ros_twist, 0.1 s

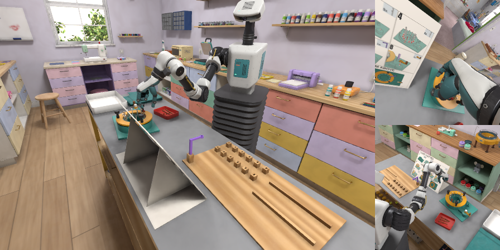R 637 -281 189, 0 -1 -100, 72 -69 0, 22, tips 15 21 125, 15 72 125, 6 44 74, -10 40 66, -22 39 60. Base. Camera 1237 288 504, -77 -44 -46, -50 86 1

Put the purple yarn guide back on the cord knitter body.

twist: {linear: {x: 0.005, y: 0.004, z: -0.002}, angular: {x: 0.00, y: 0.00, z: 0.00}}
gripper: {position: 0.022}
thumb: {thumb_x: 0.000, thumb_y: 0.000, thumb_z: 0.000}
index: {index_x: 0.000, index_y: 0.000, index_z: 0.000}
middle: {middle_x: 0.000, middle_y: 0.000, middle_z: 0.000}
ring: {ring_x: 0.000, ring_y: 0.000, ring_z: 0.000}
little: {little_x: 0.000, little_y: 0.000, little_z: 0.000}
cmd_vel: {linear: {x: 0.082, y: 0.108}, angular: {z: -0.07}}
